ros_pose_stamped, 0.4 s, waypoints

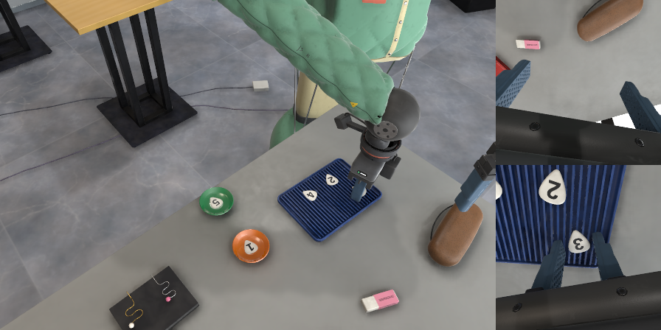R 706 -219 21, 0 0 -100, -75 66 0, 34. L 890 -124 238, 0 0 -100, 0 100 0, 110. Camera 1151 -513 670, -63 8 -77, 11 99 1
right_pose: {position: {x: 0.7061, y: -0.2188, z: 0.0210}, orientation: {x: 0.410, y: -0.912, z: 0.001, w: 0.000}}
right_gripper: {position: 0.0345}
left_pose: {position: {x: 0.8900, y: -0.1238, z: 0.2381}, orientation: {x: 0.000, y: -1.000, z: -0.001, w: 0.001}}
left_gripper: {position: 0.1100}

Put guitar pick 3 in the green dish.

right_pose: {position: {x: 0.7060, y: -0.2193, z: 0.0183}, orientation: {x: 0.410, y: -0.912, z: 0.000, w: 0.000}}
right_gripper: {position: 0.0004}
left_pose: {position: {x: 0.8901, y: -0.1237, z: 0.2380}, orientation: {x: 0.000, y: -1.000, z: -0.002, w: 0.001}}
